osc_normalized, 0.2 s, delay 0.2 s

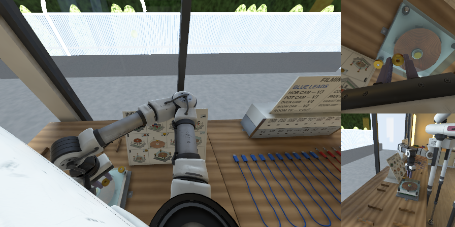R 264 329 138, 1 -1 -100, -95 32 -1, 27. Base. Camera 245 36 632, 66 32 -68, 44 -90 0

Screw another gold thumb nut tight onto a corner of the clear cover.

[-0.261, 0.157, 0.000, 0.013, -0.001, 0.240, 1.00, 0.000, 0.000, 0.000]
